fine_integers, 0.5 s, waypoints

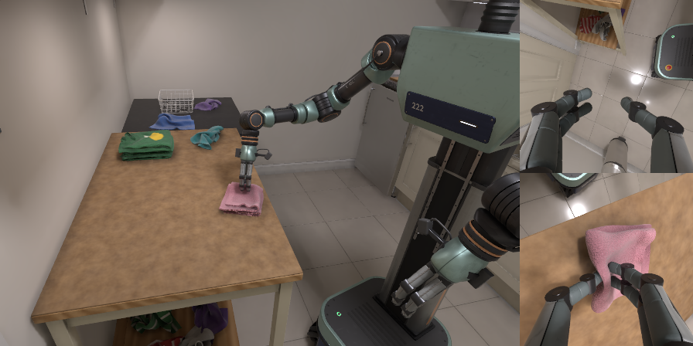R 473 -397 46, 23 33 -91, 52 75 40, 4, tips 0 -12 145, 12 9 146, -12 9 147. L 469 247 182, 27 -21 -94, -96 0 -27, 40, tips 0 29 145, 12 -28 147, -12 -28 147. Base. Camera 898 412 632, -44 -74 -50, -87 48 5
47270,-39702,4611,8896,28241,5965,393,0,-1158,14471,1152,942,14628,-1151,947,14682,46942,24706,18202,-21287,21839,-5240,4038,0,2928,14520,1152,-2836,14668,-1151,-2804,14651,0,0,0

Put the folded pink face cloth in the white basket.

48793,-37723,21359,9155,29004,3854,0,0,1470,12999,1151,-1111,13567,-1151,-1392,13494,46914,24731,18204,-21306,21836,-5227,4070,0,2898,14530,1151,-2873,14636,-1152,-2886,14621,-2,-15,-1
